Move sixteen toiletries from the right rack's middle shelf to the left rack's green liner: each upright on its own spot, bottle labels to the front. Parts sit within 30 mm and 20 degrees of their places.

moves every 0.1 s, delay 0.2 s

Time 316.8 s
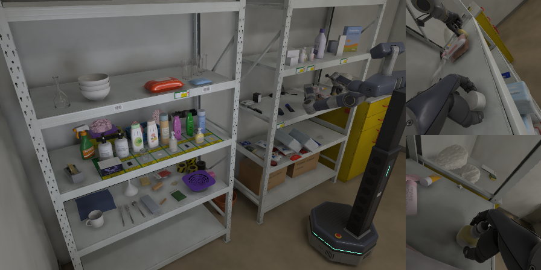C527 R820721879492598515588500547046t515516624i524578625m506577625r490540566l478539559e839688791 L735727816487598512432500427046t515484624i524422625m506424626r490460566l479461559e701687718

Rt500504500i500495500m500495500 Lt500496500i500505500m500503500
Rt500499500i500498500m500501500 Lt500501500i500505500m500500499
Rt500509498i499496499m500496498r500500499 Lt500495499i500502499m500504498
Rt501520496i499492498m500491497r500500497l501500498 Lt501484497i499506498m500509497r500500497l500500498
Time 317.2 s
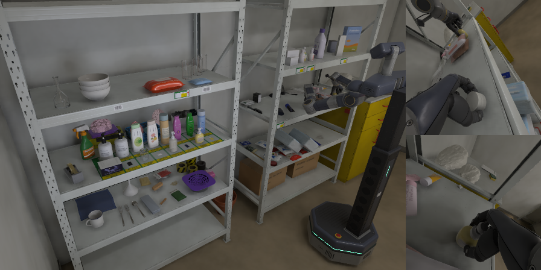C527 R820721879492598515588500547040t515518624i524573626m506573626r490540566l478539559e839688791 L735727816487598512432500427039t515482625i524427626m506428626r490460566l479461559e701687718

Rt502527493i499488497m500487496 Lt502474494i498510497m500512496
Rr500500497l501501497 Lt502473493i498512497m500513496r500500497l500500497
Rt502526493i499487497m500487496r500500497 Lr500500497
Rl500500498 Lr500500497l501499498
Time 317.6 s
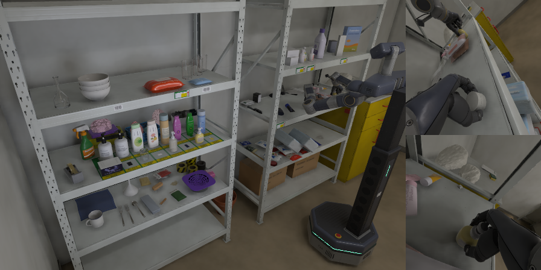C527 R820721879492599515588500547037t515520624i524572625m506572625r490540563l479539557e839688791 L735727816487598512432500427037t516480624i524428625m506429625r490460564l479461558e701687718

Rm499487496r500500497l500500498 Lr500500497l501499498
Lr500500497l500499498
Rt503525494r500501497l500501498
Lr500499497l500500498
R499498498r500501498l500501498
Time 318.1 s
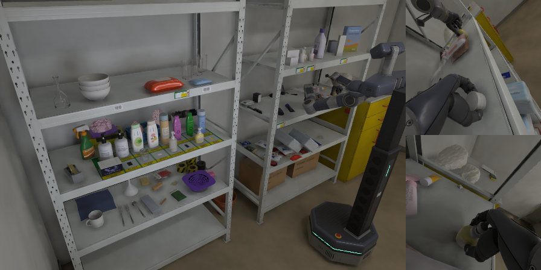C527 R820721879492598515588500547037t515520624i524572625m506572625r490540559l479540554e839688791 L735727816487598512432500427036t516480624i524428625m506429625r491460559l479460554e701687718

R498498497 L499498498m500514496l500499498
Lr499499499
Rt502526493i498487497r500501499l500501499
R500498498
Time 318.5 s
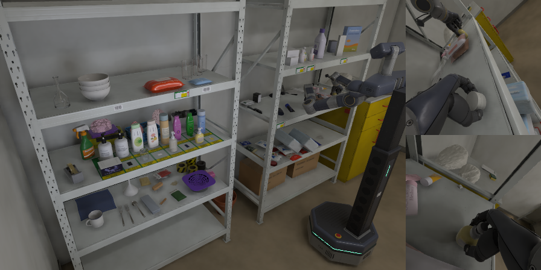C527 R820721879492598515588500547037t515520624i524572625m506572625r490541557l478541552e839688791 L735727816487598512432500427036t516480624i524428625m506429625r491459557l479459552e701687718

Lt501474493r500499499l500500499
R500494498r499501499 L500496498
R500488498 L500490498
R501483496501499500500 L499484496e496491502
R503480494501497501500 L499480493
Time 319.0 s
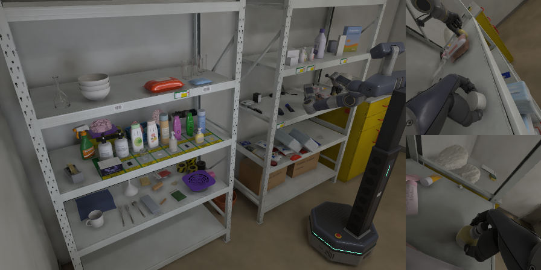C527 R820720879492599515588500547037t515520624i524572625m506572625r490542556l478542551e839688791 L735726816487598512432500427036t516480624i524428625m506429626r490458556l478458551e701687718

R507479488501493502500 L497478486
R513480480502488502500 L494479477
R517482471502485503500 L491481469
R518483463502483503500e533523478 L490483462
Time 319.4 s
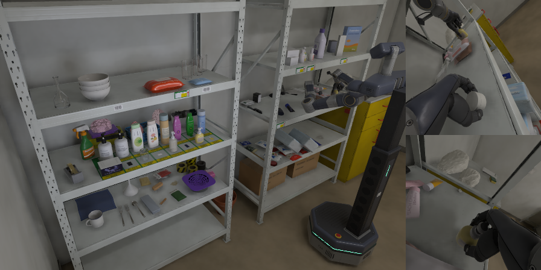C527 R821712877489598516585501552037t515520624i524572625m506572625r490543556l478542551e843688790 L734718813487598512432500427036t516480624i524428625m506429626r490458556l478458551e698684717

R514486456502482503500e530523475 L488484458
R505490452502482503500e523524473 L486485456500500500500
R494494451502483503500e514523473 L486484456e484503467
R483497452502483504500 L486484456500500499500e486502467
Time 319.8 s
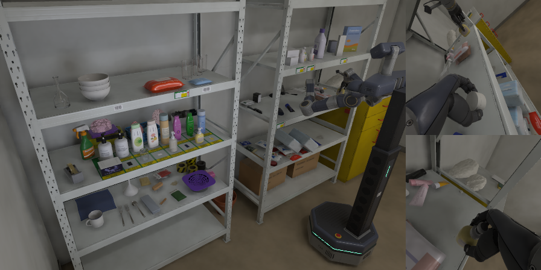C527 R828706862481597516570502572037t515520624i524572625m506572625r490543556l478542551e857699780 L730711798487598513432501427036t516480624i524428625m506429626r490458556l478459551e690686706

R476500452501484504500 L486484456
R474502453501484505500 L487484456
R475501454502484507500 L488483456499500500500
R478500454503484508500 L489483456
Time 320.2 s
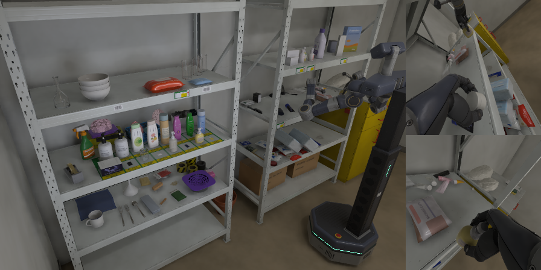C527 R822704841472595513549502587037t515520624i524572625m506572625r490543556l478542551e860709768 L723704779487598514432502426036t516480624i524428625m506429626r490458556l478459551e684688691

R481500454503485508500e495519468 L490483458
R483500456502487506500e494516469 L491485462
R485499462501490504500e492513476 L493487468
R488499470501493503500e492509482 L494490475
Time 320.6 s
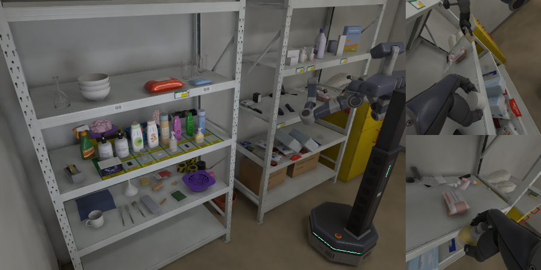C527 R812704821459591510527502596037t515520624i524572625m506572625r490543556l478542551e858719754 L718696760487598513432501426036t516480624i524428625m506429626r490458556l478459551e681689677

R493500481 L496493484
R498500492 L499496493499500500500
hold
L501500500499500500500
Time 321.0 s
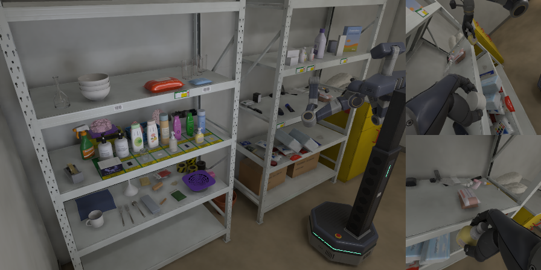C527 R806704807455589507517501599037t515520624i524572625m506572625r490543556l478542551e854724745 L715692749487598513432501426036t516480624i524428625m506429626r490458556l478459551e681689669

R501499499500499500500
R501499499
hold
hold
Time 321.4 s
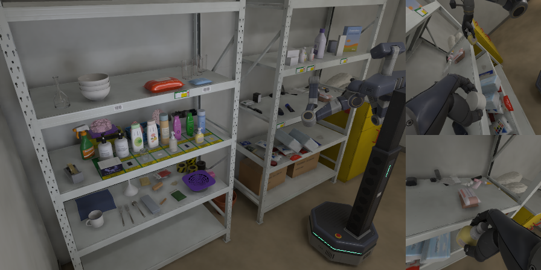C527 R806704807455589506516501599037t515520624i524572625m506572625r490543556l478542551e854724745 L715692749487598512432500426036t516480624i524428625m506429626r490458556l478459551e681689669

Rt501526493m500488497 L501499499
hold
R502500500 L502499500
hold
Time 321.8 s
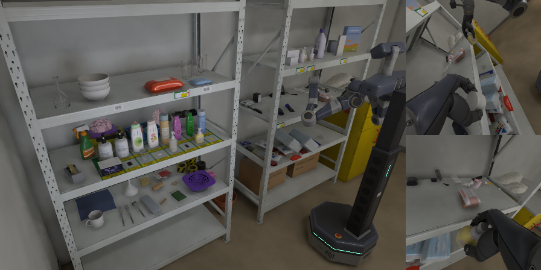C527 R806704807455589506516501599037t515520624i524572625m506572625r490543556l478542551e854724745 L715692749487598512432500426036t516480624i524428625m506429626r490458556l478459551e681689669

R501500499
hold
hold
hold
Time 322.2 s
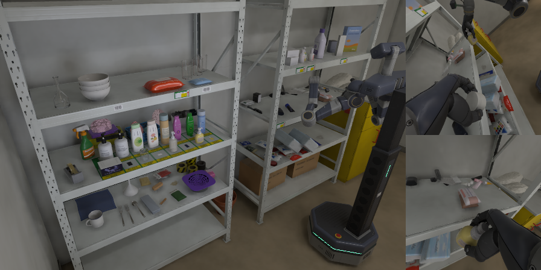C527 R806705807455589506516501599037t514520624i524572625m506573626r490543556l478542551e854724744 L715692749487598512432500426036t516480624i524428625m506429626r490458556l478459551e681689670

B500502500
Li499511498m499514494r500499500 B500506500
B500510500
B500513500
B500517500
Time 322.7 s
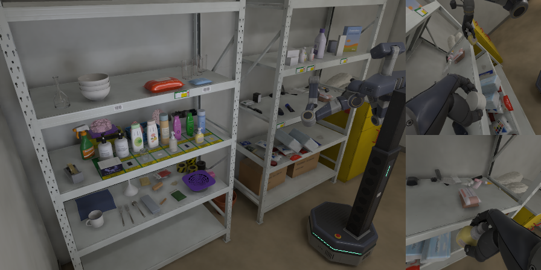C527 R805705807454589506516501599037t514520624i524572625m506573626r490543556l478542551e853724744 L715692748487598512432500426036t516480624i524428625m506429625r490457556l478458551e680689669

B500522500
B500525500
B500528500
B500532500
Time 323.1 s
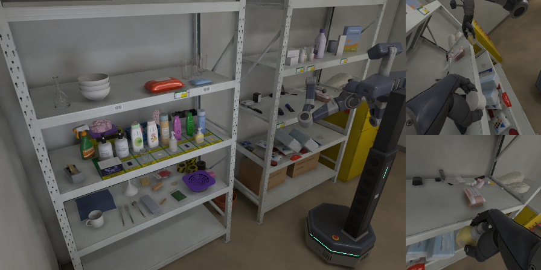C527 R798705802454589506516501599037t514520624i524572625m506573626r490543556l478542551e847724740 L707692744487598512432500426036t516480624i524428625m505429625r490457556l478459551e673689665

Rt504526493m500487496 B500536500
B500539500
B500542500
B500545500
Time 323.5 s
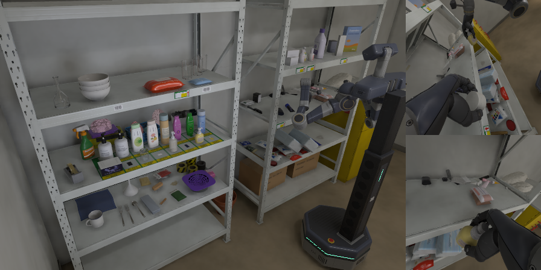C527 R785705794454589506516501599037t515520624i524572625m506572626r490543556l478542551e835724732 L695692736487598512432500426036t516480624i524428625m505429625r490457556l478459551e661689658

B500548500
Lt500475493m500513495 B500551500
B501553500
B501556500
